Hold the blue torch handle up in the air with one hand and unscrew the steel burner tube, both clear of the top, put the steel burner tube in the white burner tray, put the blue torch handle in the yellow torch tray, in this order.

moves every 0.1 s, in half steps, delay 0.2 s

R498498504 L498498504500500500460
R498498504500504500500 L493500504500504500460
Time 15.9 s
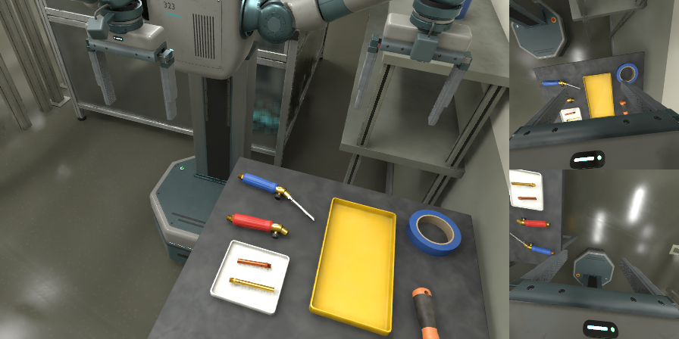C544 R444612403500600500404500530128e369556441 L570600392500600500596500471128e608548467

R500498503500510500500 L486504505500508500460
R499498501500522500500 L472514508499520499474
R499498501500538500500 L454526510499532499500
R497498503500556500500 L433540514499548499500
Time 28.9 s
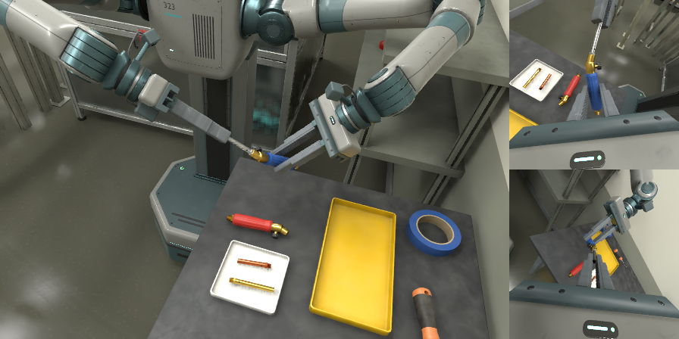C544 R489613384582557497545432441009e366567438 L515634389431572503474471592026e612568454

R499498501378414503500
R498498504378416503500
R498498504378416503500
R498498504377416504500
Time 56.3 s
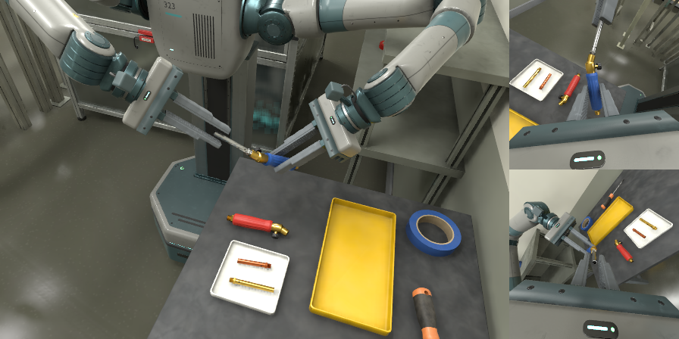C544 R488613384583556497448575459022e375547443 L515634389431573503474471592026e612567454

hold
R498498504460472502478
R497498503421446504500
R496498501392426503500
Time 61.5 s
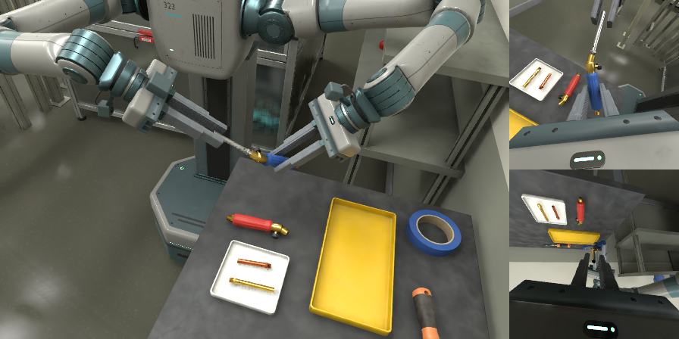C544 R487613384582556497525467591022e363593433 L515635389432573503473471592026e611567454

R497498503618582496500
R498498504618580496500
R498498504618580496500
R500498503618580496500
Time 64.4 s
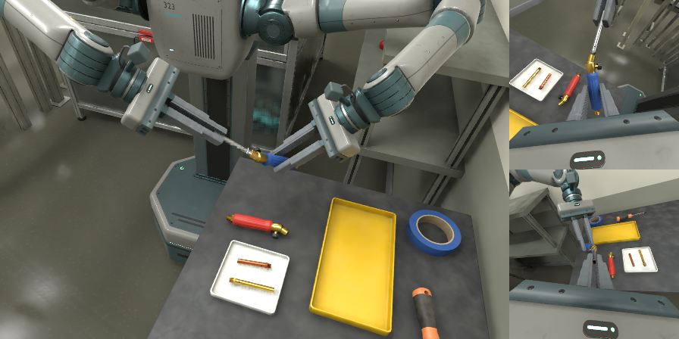C544 R487614384582556497483520403009e368558440 L515634389431573503473471592026e611567454

R497498503382418504500
R496498504382418504500
R497496506384418503500
R497498506385418504500
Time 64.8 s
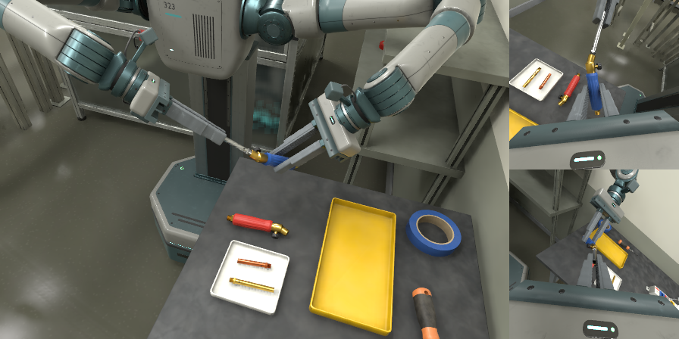C544 R487614384582557496529452417009e364568438 L515634389431573503473471592026e612568454

R497498506384418506500
R496498504384418506500
R497498506384418506500
R496498504384418509500
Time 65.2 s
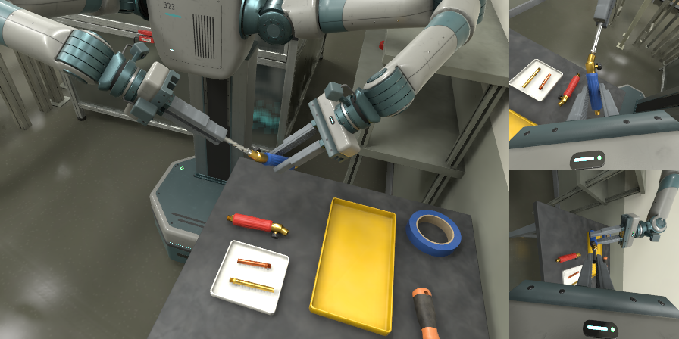C544 R487613384583556496554419477009e362577436 L515634389431572503474471592026e612568454

R496498504382418507500
R496498504382420507500
R497498503382420507500
R496498501381420506500
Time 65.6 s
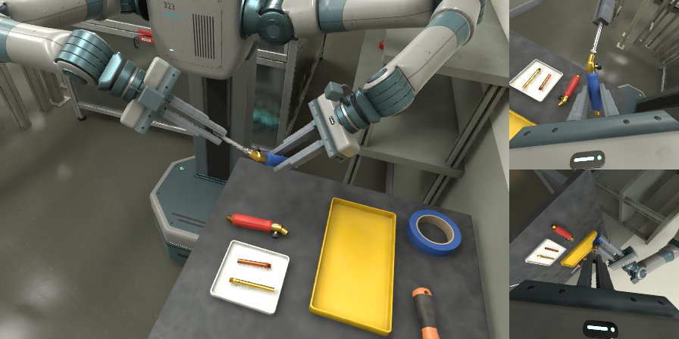C544 R487613384583556497543439566009e362591434 L515634389431573503474471592026e611568454

R496498501382420504500
R497498503382420504500e511540495
R496496504382420504500
R496496504381418506500
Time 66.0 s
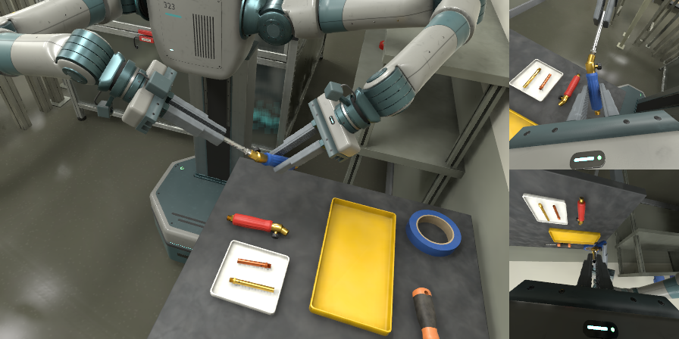C544 R487613384583556497502502600009e364599433 L515634389431573503473471592026e611567454

R497496506384418506500
R497496506384418506500
R497496506384418506500
R496496504382418507500
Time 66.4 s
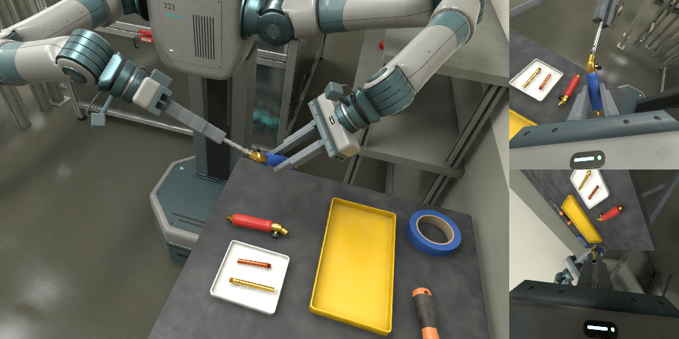C544 R487613384583556496460564566009e366606432 L515634389431572503473471592026e612568454

R498496504382418507500
R500496503382418504500
R500498506404434503500
R498498504441460501500
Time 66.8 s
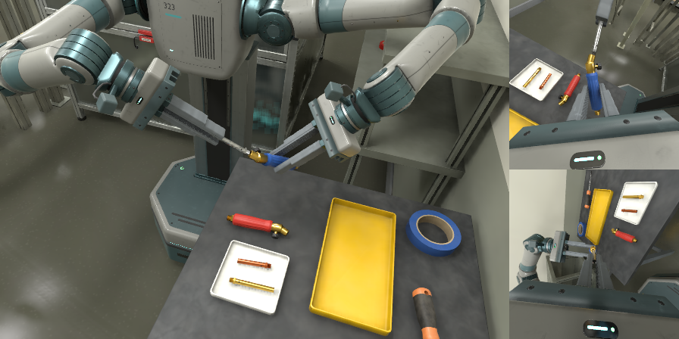C544 R486613384582557497443581487009e368610431 L515634389432573503473471592026e611567454

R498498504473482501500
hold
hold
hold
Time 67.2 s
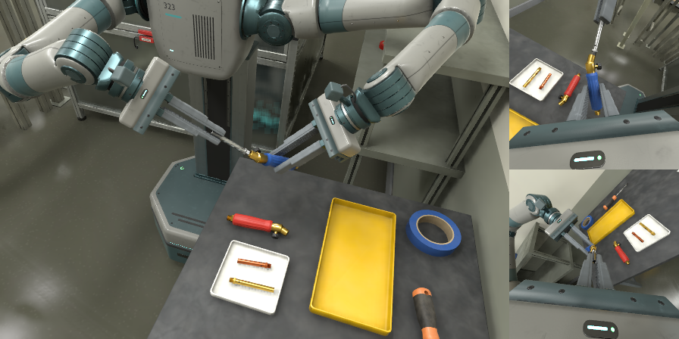C544 R486613384582557497451569447009e369612431 L515634389432573503473471592026e611567454

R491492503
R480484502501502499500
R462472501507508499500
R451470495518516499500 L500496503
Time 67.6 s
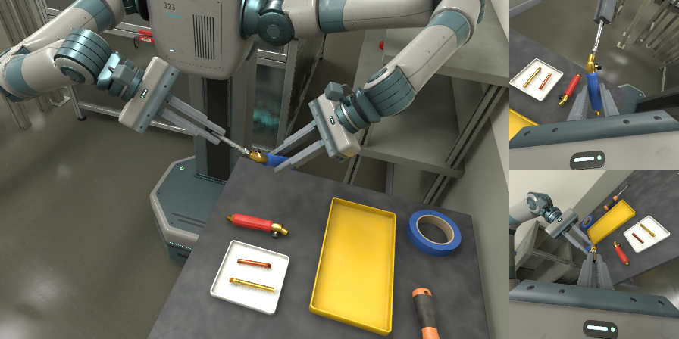C544 R486612384583556497451569447009e369612432 L515634389432573503473471592026e611567454

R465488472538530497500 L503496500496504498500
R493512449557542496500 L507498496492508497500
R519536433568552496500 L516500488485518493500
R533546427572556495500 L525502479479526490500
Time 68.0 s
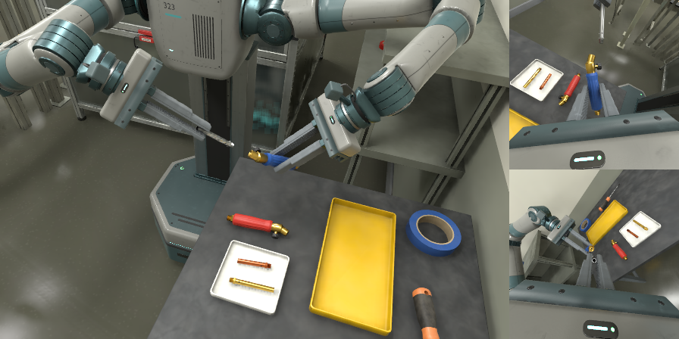C544 R480610380583556495446578469009e366610432 L515634389432573503475473593026e611568454

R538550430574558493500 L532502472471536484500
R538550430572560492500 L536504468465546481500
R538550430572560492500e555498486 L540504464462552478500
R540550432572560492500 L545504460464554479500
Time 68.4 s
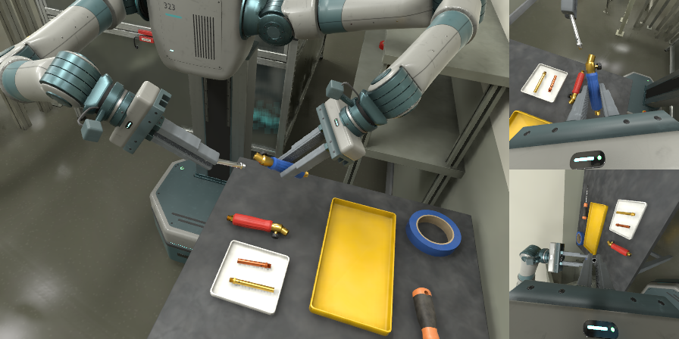C544 R485618368583556493446582517009e372610430 L520635385438578504489486598026e610567452

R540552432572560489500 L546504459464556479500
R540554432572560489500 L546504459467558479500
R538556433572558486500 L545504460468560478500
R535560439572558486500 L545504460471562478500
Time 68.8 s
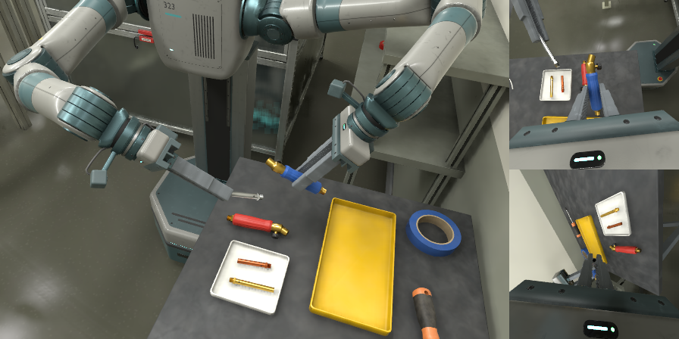C544 R492627356582556489465566567009e382610428 L528637377449586504521507597026e607564447

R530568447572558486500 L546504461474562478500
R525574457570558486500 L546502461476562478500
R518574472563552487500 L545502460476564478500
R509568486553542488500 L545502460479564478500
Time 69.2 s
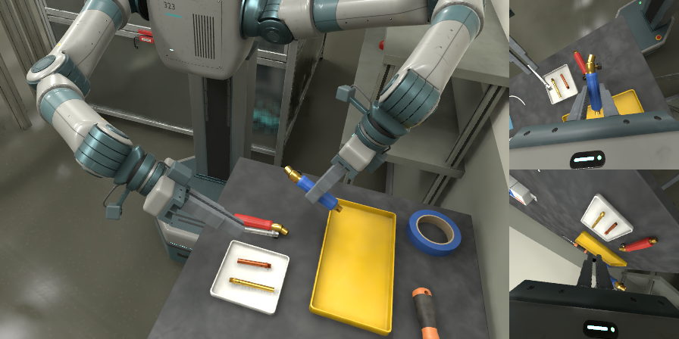C544 R499640344582555485501525597009e397613426 L537638369464593506560518578026e601560440

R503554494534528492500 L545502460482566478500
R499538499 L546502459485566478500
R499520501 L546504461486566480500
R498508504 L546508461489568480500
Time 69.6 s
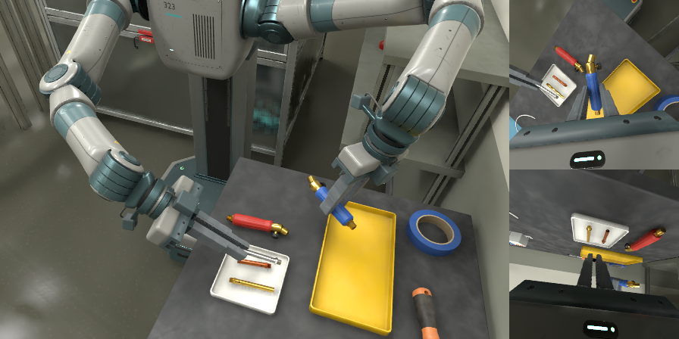C544 R500650342582555482521501598009e399618427 L545639362479598506587516546026e595558434

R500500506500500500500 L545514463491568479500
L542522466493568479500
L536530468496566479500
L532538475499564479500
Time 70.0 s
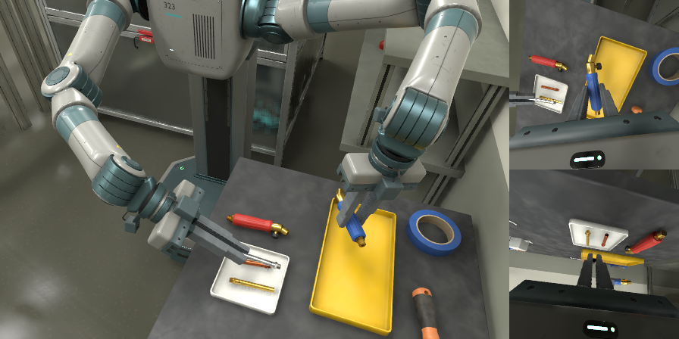C544 R501652342582555482522500598009e399618427 L553642355493600507600506507026e590558428

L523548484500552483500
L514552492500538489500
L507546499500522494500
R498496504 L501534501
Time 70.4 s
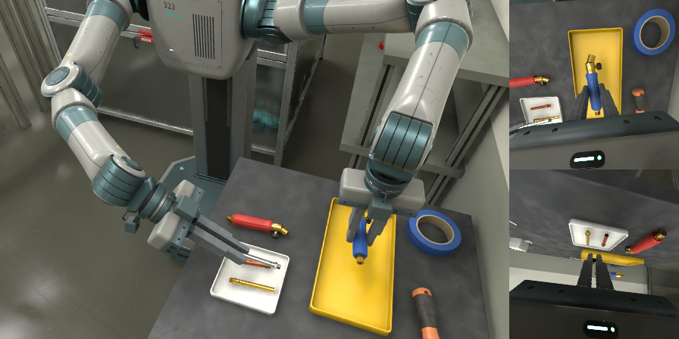C544 R500652342582555482522500598009e399618427 L557650351506600507597496474026e585560423

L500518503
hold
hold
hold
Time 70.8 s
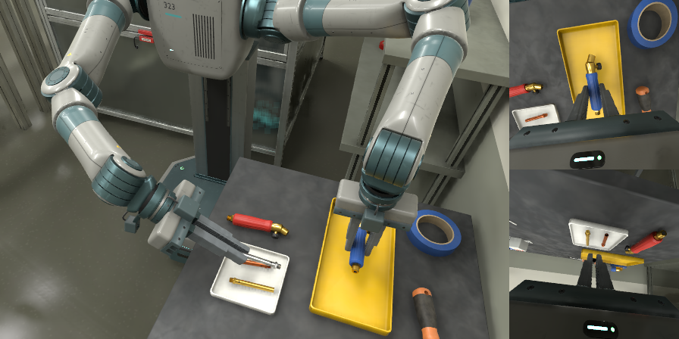C544 R500652342582555482522500598009e399618427 L558655350507600506595495470026e585562421

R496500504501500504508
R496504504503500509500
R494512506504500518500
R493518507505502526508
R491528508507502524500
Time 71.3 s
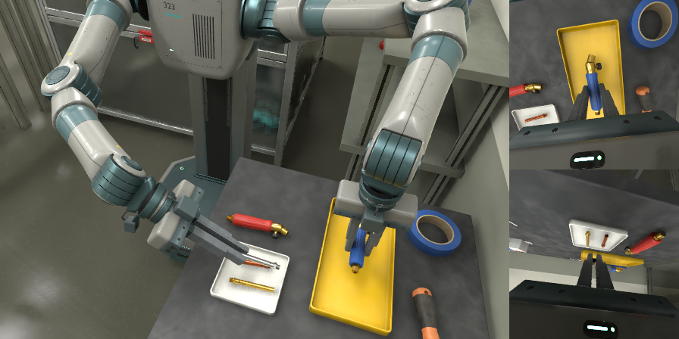C544 R500652342581556482522500598009e400618426 L558655350507600506595495470026e585562422

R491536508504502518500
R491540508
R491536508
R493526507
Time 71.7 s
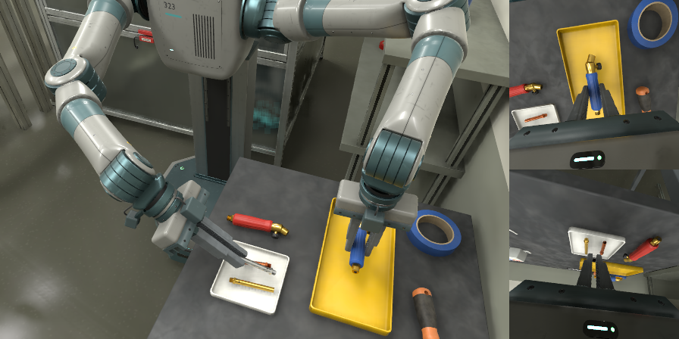C544 R499658343572568484522500597009e404614426 L558655351507600506595495470026e585562422

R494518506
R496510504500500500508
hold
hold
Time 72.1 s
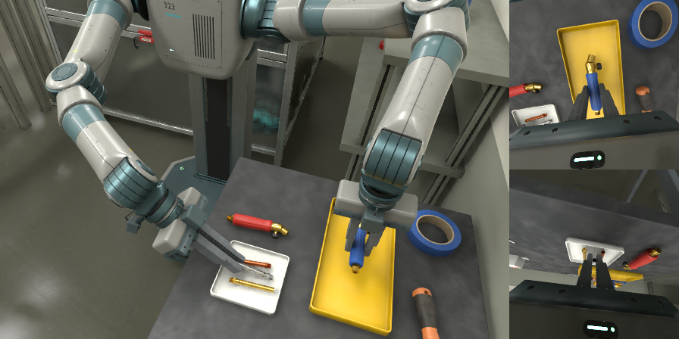C544 R498662343572568483523500597010e403616426 L558655351507600506595495470026e585562421

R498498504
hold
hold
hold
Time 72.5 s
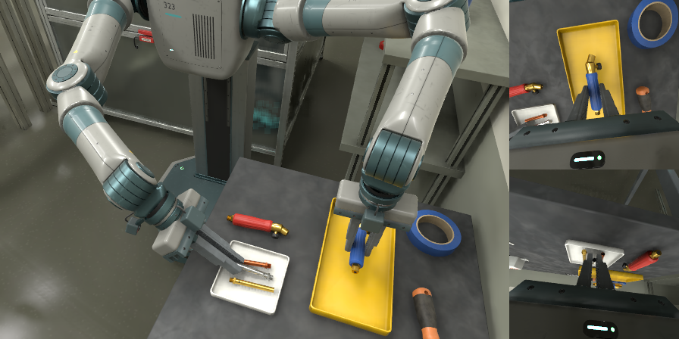C544 R498663343572568484523500597010e403616426 L558655351507600506595495470026e585562421

hold
R498498504500500500510
R498498504500500500504
hold
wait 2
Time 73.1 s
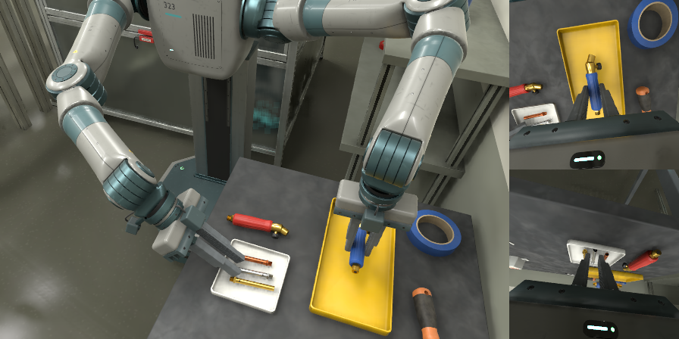C544 R498663343572568484523500597020e403616426 L558655351507600506595495470026e585562421

hold
hold
hold
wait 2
R498494504
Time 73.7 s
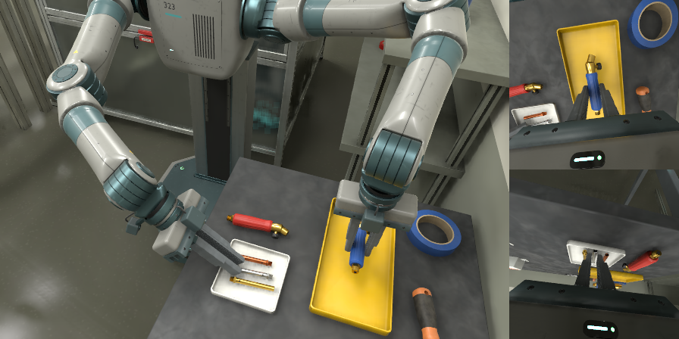C544 R498663343572568484523500597014e403617426 L558655351507600506595495470026e585562422

hold
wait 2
R496488504 L499504501
R496476504 L499512501
R491454505 L499528501
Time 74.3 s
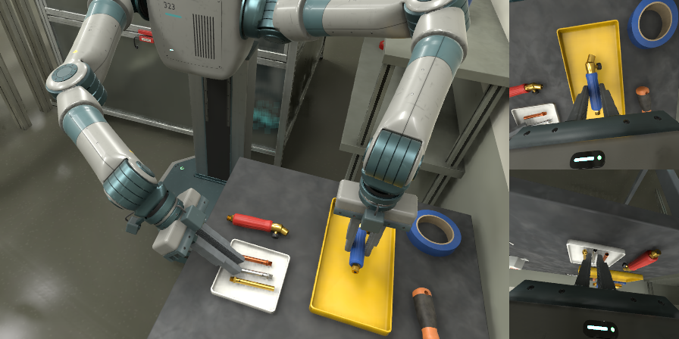C544 R498663343571568484523500597014e403616426 L558655350507600506595495470026e585562421

R486434511 L500540503
R474412522 L498542504
R462402536 L498536504
R448400550500498500500 L498526504
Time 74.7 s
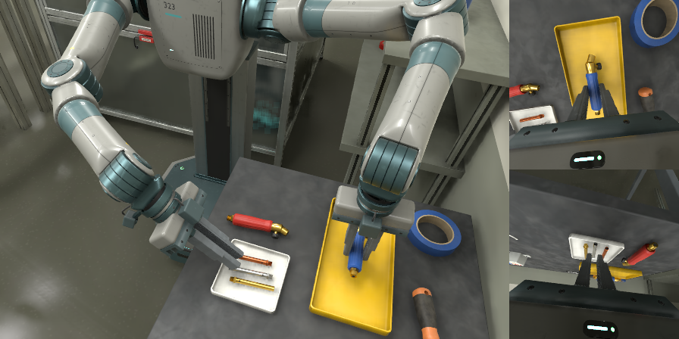C544 R496655344571568483523500597014e398611426 L558661350507600507595495470026e585564420

R441408559 L498518504
R441422559
R448436555
R461456543
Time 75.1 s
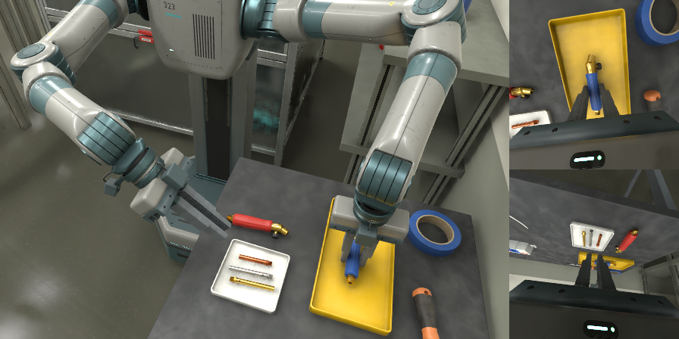C544 R488639352571568483523500597014e382603427 L558666350507600507595495470026e584566419

R475470529
R485484517
hold
hold
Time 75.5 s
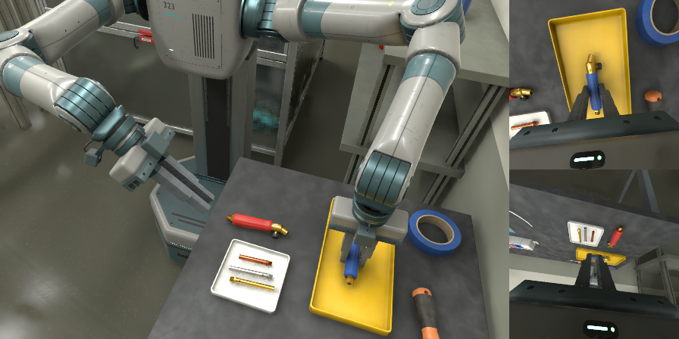C544 R482632358571568483522500597014e375600429 L558666350507600507595495470026e584566419

hold
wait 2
R500500503
R501500501
hold
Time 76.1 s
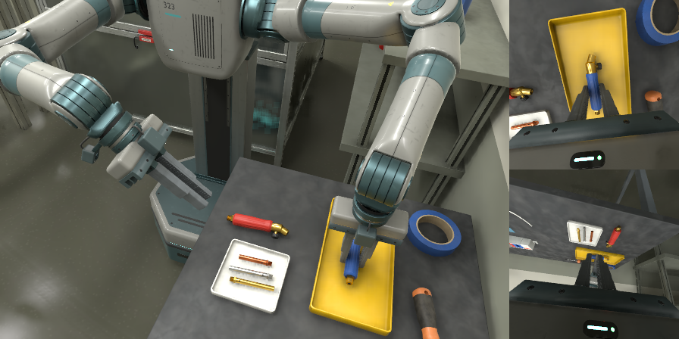C544 R481631358572568484522500598014e374600429 L558666350507600507595495470026e584566419

hold
hold
L500502503499500499516
hold
hold
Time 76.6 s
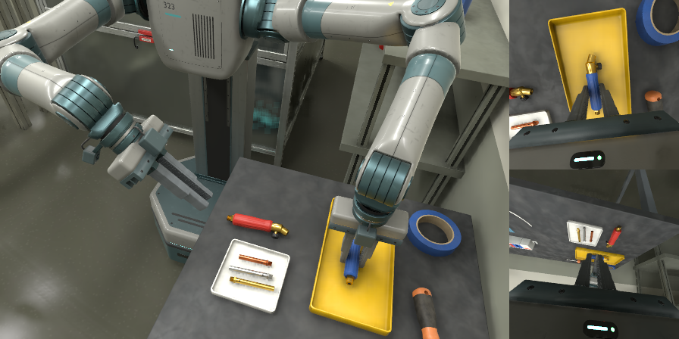C544 R481632358572568484522500598014e374600429 L558666350507600507595495470026e584566419

hold
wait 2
L499490501
L499478501
L500452503
